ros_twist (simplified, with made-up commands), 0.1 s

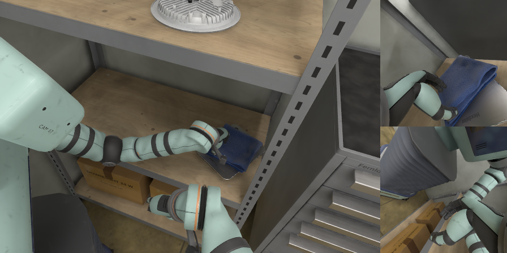R 418 -21 154, 29 19 -94, -74 67 -9, 41, tips 12 13 104, 18 66 105, 3 66 106. L 674 158 70, 14 8 -99, -86 -49 -16, 46, tips 13 -10 104, 18 -68 105, 4 -68 105. Camera 325 -264 752, 32 59 -74, 91 -42 6

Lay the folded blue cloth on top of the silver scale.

right_twist: {linear: {x: 0.000, y: 0.000, z: 0.000}, angular: {x: 0.00, y: 0.00, z: 0.00}}
right_gripper: {position: 0.041}
right_thumb: {thumb_x: 0.000, thumb_y: 0.000, thumb_z: 0.000}
right_index: {index_x: 0.000, index_y: 0.000, index_z: 0.000}
right_middle: {middle_x: 0.000, middle_y: 0.000, middle_z: 0.000}
left_twist: {linear: {x: -0.001, y: -0.008, z: -0.016}, angular: {x: -0.01, y: -0.04, z: 0.11}}
left_gripper: {position: 0.046}
left_thumb: {thumb_x: 0.000, thumb_y: 0.000, thumb_z: 0.000}
left_index: {index_x: 0.000, index_y: 0.000, index_z: 0.000}
left_middle: {middle_x: 0.000, middle_y: 0.000, middle_z: 0.000}
